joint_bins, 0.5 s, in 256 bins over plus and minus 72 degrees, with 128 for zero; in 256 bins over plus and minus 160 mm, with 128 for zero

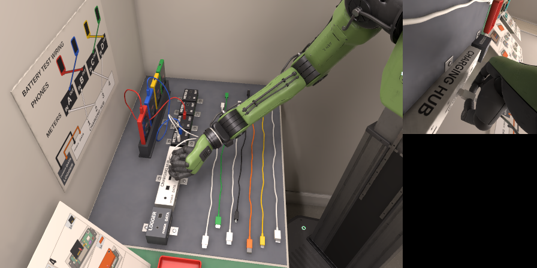R joints -18 28 94 -5 -54, 470 -370 58, 72 -61 -34, 61 78 -11, 5, tips 18 33 107, 18 59 108, 6 45 62, -10 43 56. Torso joints 819. Base. Camera 703 194 824, -36 -59 -73, -85 52 0

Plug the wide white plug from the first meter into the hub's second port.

126 129 130 128 129 0 128 128 128 128 128 128 128 128 128 128 128 128 128 128 128 128
